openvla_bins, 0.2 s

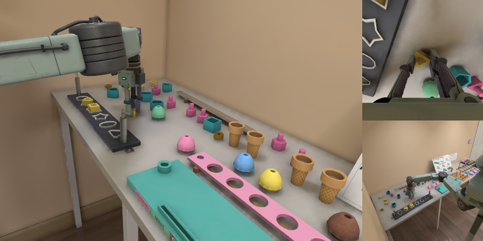R -178 -44 917, -6 91 41, 42 -35 84, 32. Base. Camera 370, 6 -91 -41

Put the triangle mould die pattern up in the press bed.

129 117 122 128 130 129 1 128 128 128
